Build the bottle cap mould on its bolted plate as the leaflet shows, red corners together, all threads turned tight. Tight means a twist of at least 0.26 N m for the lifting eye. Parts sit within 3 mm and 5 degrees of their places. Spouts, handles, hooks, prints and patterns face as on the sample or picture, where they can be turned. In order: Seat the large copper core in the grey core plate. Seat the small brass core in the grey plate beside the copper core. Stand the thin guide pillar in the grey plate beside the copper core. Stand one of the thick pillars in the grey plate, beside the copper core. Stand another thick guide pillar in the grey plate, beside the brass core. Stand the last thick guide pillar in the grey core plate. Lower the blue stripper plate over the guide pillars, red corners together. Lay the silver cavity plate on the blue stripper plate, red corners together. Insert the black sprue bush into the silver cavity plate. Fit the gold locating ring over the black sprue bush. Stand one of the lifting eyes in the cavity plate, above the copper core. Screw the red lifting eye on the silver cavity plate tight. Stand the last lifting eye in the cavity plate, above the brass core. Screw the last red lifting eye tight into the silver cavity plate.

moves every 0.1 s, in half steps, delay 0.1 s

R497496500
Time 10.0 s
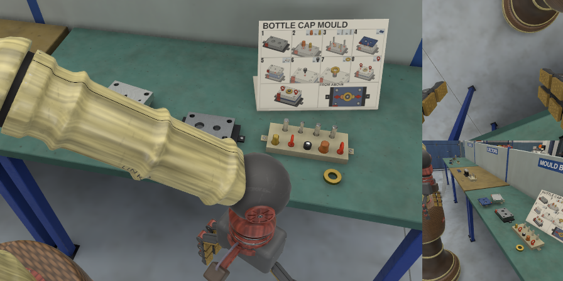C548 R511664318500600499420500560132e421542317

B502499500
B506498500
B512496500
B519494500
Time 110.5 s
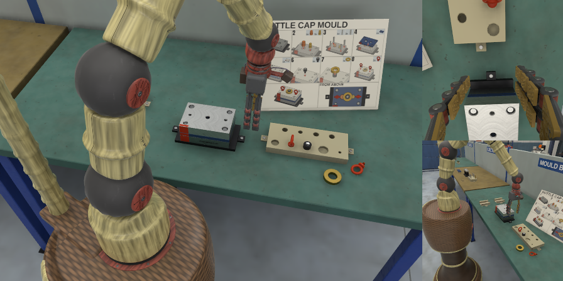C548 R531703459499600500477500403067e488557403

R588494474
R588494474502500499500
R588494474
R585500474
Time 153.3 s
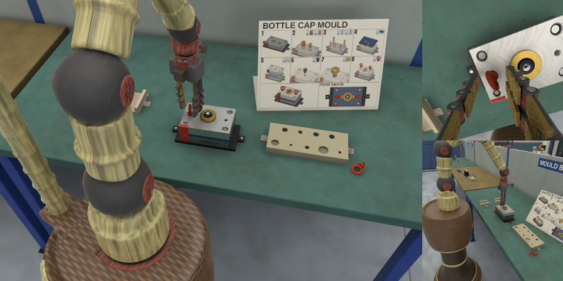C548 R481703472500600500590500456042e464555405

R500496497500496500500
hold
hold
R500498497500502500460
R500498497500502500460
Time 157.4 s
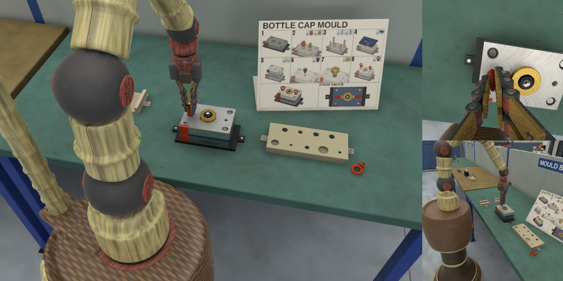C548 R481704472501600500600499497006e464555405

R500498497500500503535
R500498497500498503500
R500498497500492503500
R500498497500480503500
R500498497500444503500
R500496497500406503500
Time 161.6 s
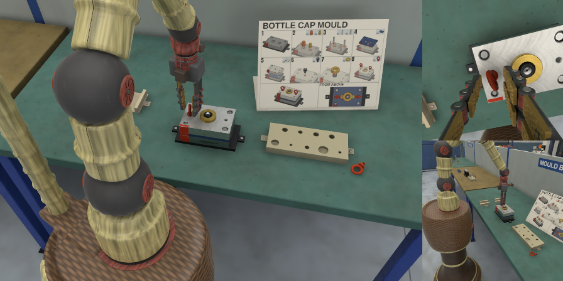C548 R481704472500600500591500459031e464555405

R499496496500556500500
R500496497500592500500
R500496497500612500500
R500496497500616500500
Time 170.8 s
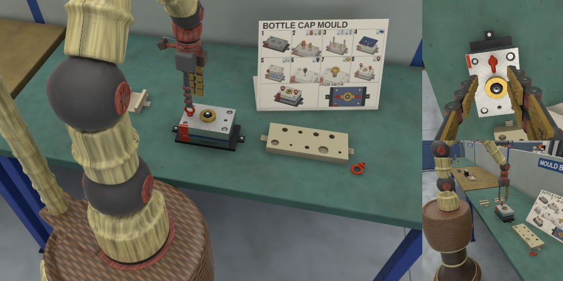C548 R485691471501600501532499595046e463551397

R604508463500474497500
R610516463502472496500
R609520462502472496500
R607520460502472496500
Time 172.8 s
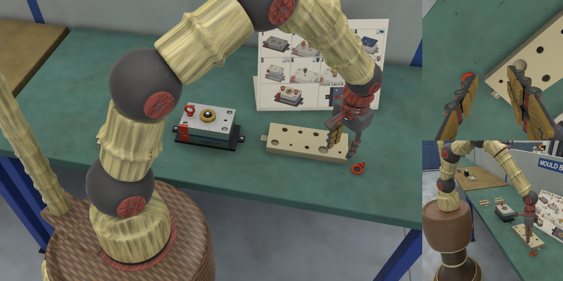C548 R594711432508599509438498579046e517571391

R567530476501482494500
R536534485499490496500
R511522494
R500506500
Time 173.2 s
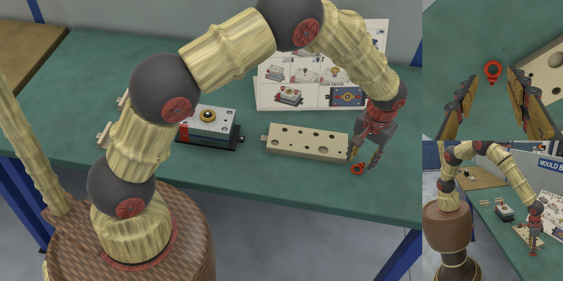C548 R607718428509599510430499571046e527579390

R497496502500500497500
hold
R499498498
R499510498
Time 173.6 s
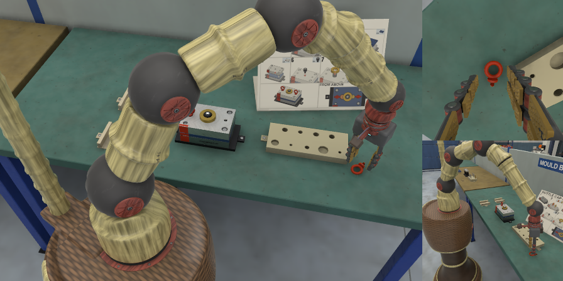C548 R607718428510599510430500571046e527580390

R497524500
R496534501
R498532501
R497530500
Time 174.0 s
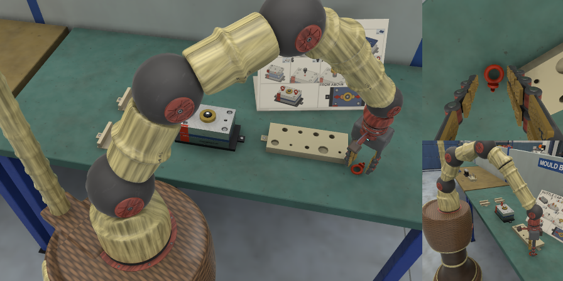C548 R607724428510599510430500571046e529583391

R496524498
R496514498
R497502500
hold
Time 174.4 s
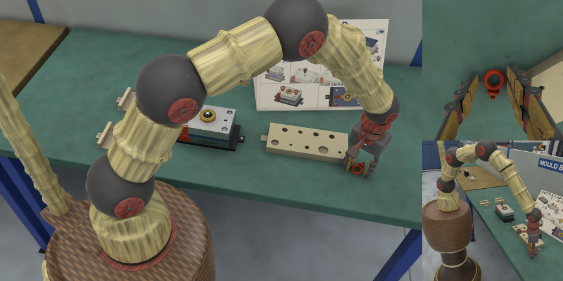C548 R607728428510599510430500571046e531586392

hold
R497502500500502497484
hold
hold
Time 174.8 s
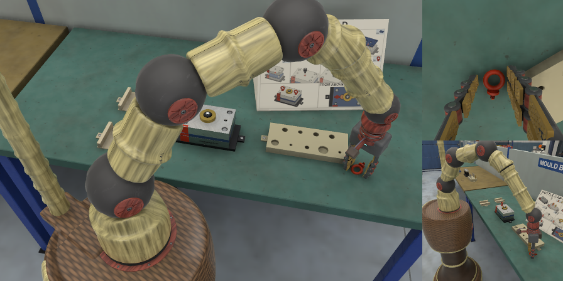C548 R607728428510599510430500572046e531586392

hold
hold
R499502498499500498500
hold
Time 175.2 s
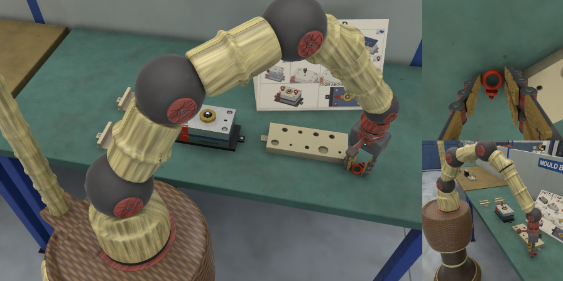C548 R606728429510599510430499572034e531586392

hold
R498494497
R496480498
R496466498
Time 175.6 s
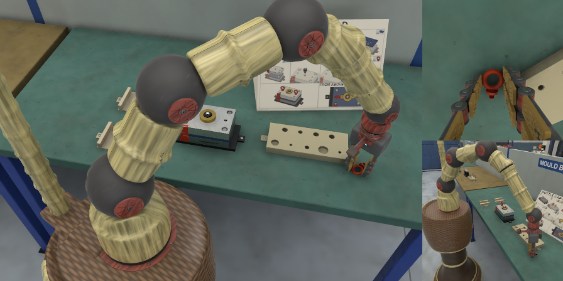C548 R607728428510599510430500572033e531586392

R496456501
R494466499
R498480501
hold
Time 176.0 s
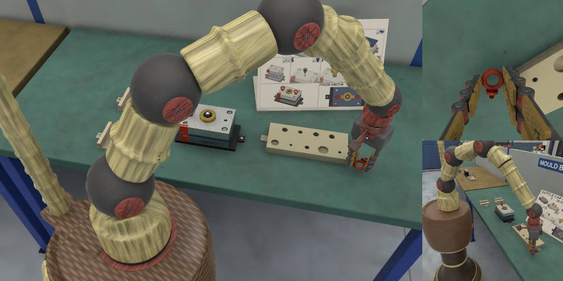C548 R606722428511599510430500572033e528581391

hold
hold
R496494498
hold
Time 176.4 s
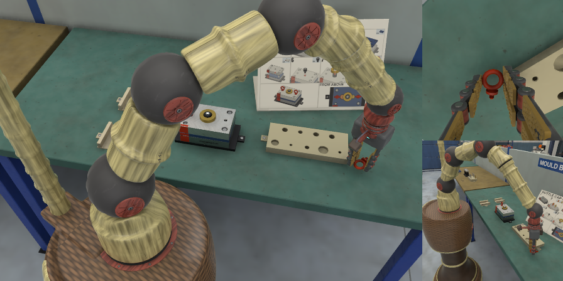C548 R607722428510599510430500572033e528581391

R494494499
R493494500
hold
hold
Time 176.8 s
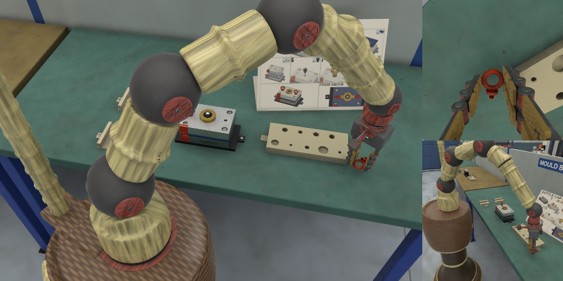C548 R606721428510599510430500572033e528581391

hold
R499472498498500501500
R497448500495500504500
R497424500493500508500
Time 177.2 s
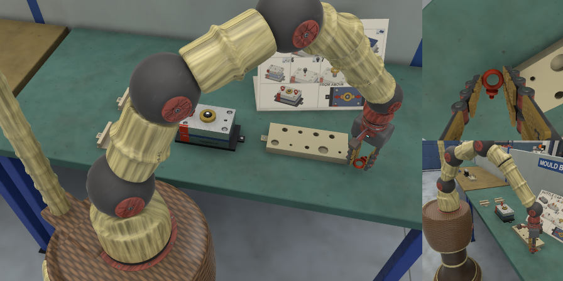C548 R606718428510599509430500572033e527580391

R494416499492500509500
R497410500492500509500
R488414501493504510500
R461430511496520511500
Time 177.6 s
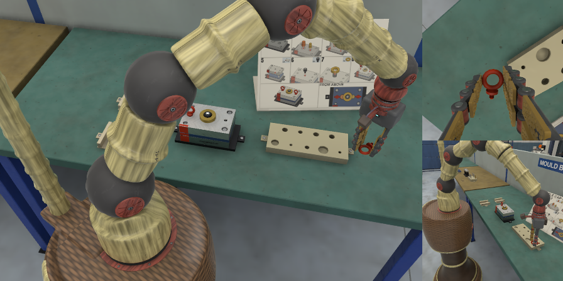C548 R606702428504600504431500572033e524574390

R432448523498538511500
R407468532501554512500
R395484536504560512500
R389496535507564512500
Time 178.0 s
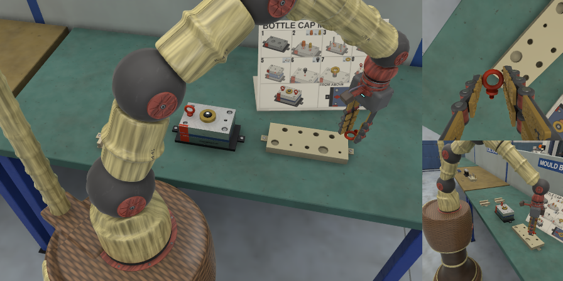C548 R592693433498600503455496589033e516567390

R392498535507564512500
R392498535505564514500
R393498537504564515500
R390498537502564516500
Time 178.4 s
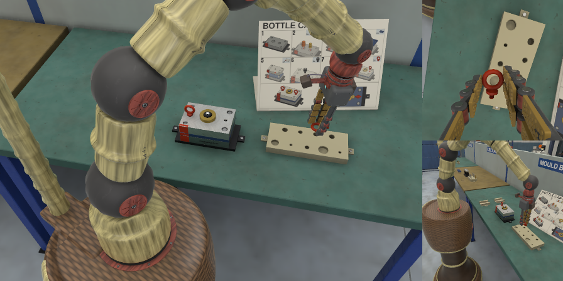C548 R570693441493599509499490600033e505561390

R392496535502564516500
R390496537502562519500
R392498535504560522500
R399498532513550530500
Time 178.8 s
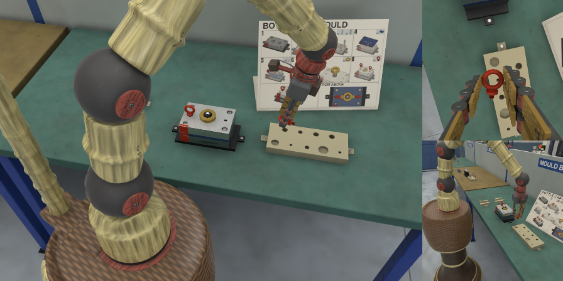C548 R548693449487598515543492590033e495556390

R413498530527536540500
R429496525539522546500
R443496520546512548500
R453494517549506549500
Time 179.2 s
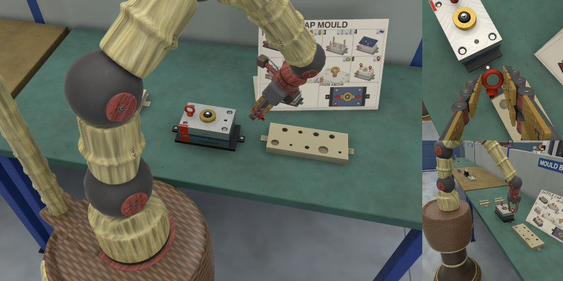C548 R530693455468587537565492576033e494556388

R458494517552502546500
R462494516552502543500e583564508
R461496514552502543500e588574514
R462500513552500543500e594588522
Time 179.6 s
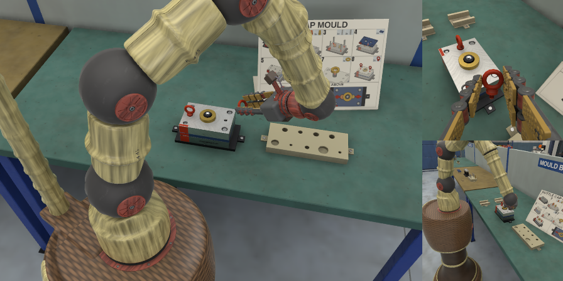C548 R522692459445555563569488571033e506565388

R461506511552500543500e591608529
R463518510551500542500
R463532510547502540500
R473540507534502529500
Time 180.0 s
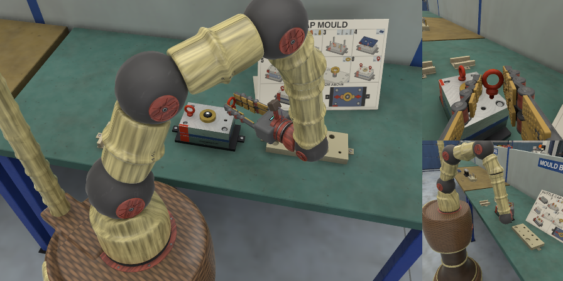C548 R514695462435513575573485567033e523585393

R482542503520502517500
R492526499
R495510496503500500500
R498498497502500499500
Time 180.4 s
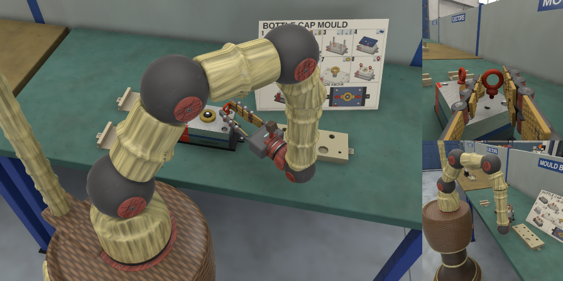C548 R511702463435495576575485564033e532604398

hold
R498498501
hold
hold
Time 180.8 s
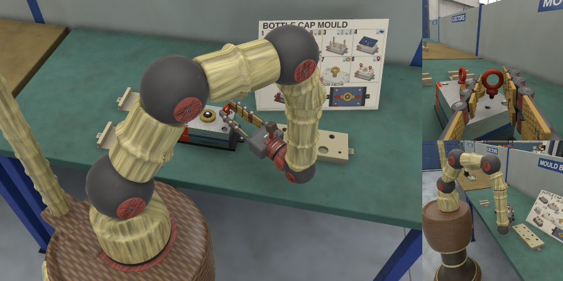C548 R511702463435495576575485564033e532604398

R500498500
R500500500
hold
hold
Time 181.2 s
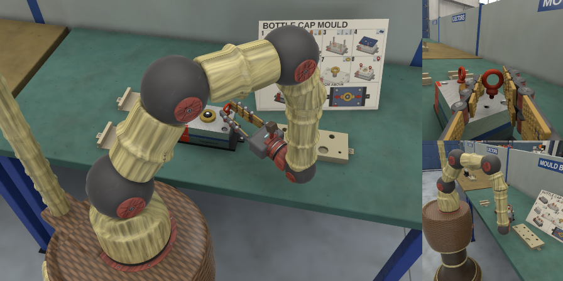C548 R511702463435495576575485564033e533604398

hold
R498506497497496502500
R497514492494490505500
R497516492494492505500
R498512497497496502500
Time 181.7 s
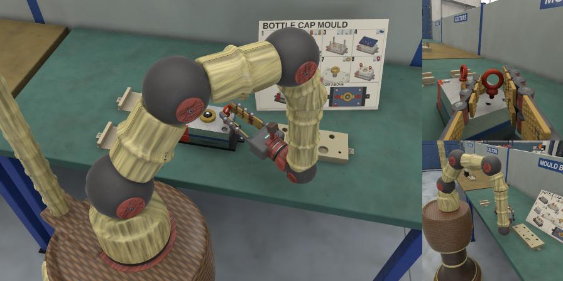C548 R511704462432495574573487567033e534606399

R496512498
R496510498
R497506500
hold
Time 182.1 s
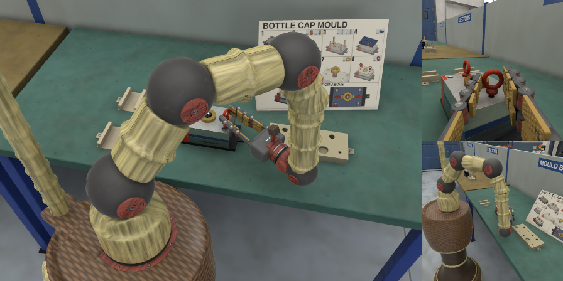C548 R511707462431495572572489568034e535609400

hold
hold
hold
hold
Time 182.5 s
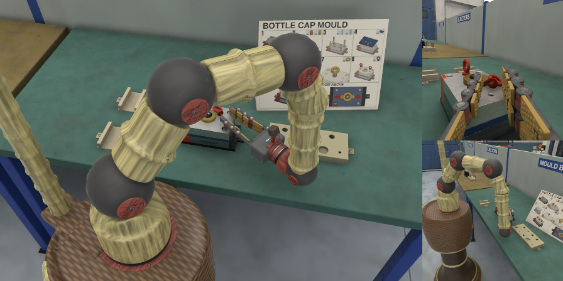C548 R511707462431496572572489568030e535609400

hold
hold
hold
R504484492499500496536
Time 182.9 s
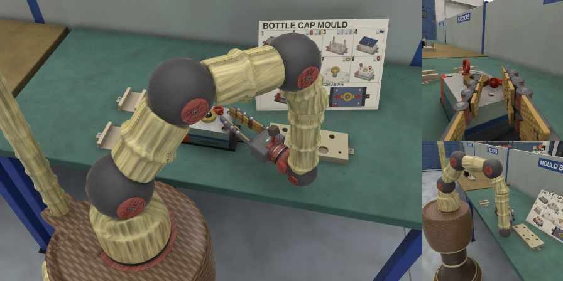C548 R511707462431496572572489568030e535609400

R510472487496500488500
R507466492493500470500
R495470506489498451500
R486472515486494441500
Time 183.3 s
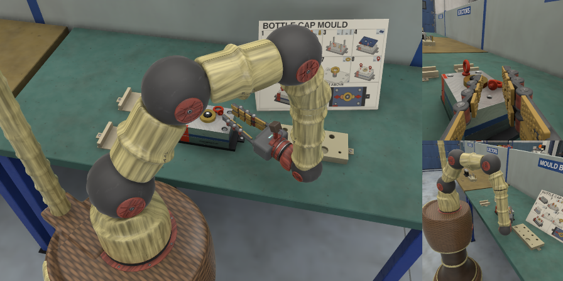C548 R513704461431501573572486568030e532601397

R483476520485490439500
R484480519484488442500
R486482518483486443500
R488484517481484444500
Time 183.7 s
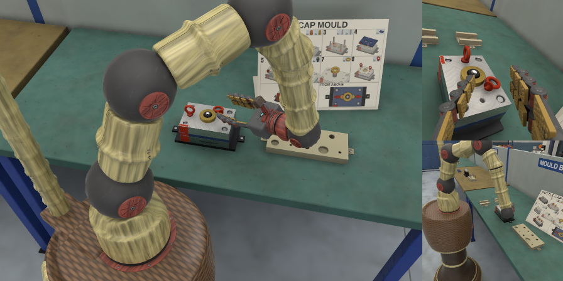C548 R510699464437539567556464575060e515578395

R486486515481482444500
R486492515479478445500
R486496515476476448500
R488500514475474449500
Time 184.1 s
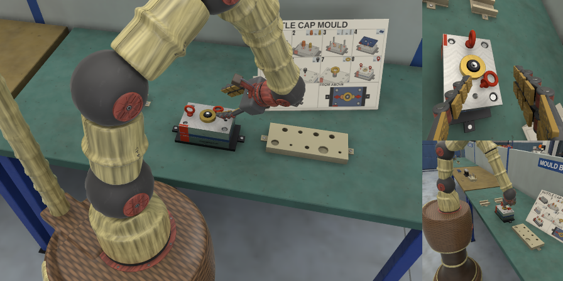C548 R508697468451570552530458586066e496563394

R488502514474472452500
R488504514473472453500
R488506511471470457500
R488508511469470458500
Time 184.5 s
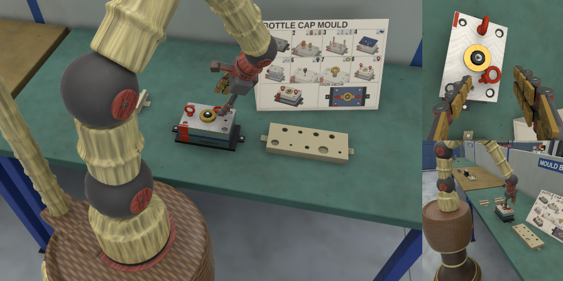C548 R506698471471591529500470595066e483556397

R491508512467470459500
R493508510469472465500
R495504506473476473500
R497502500484486485500
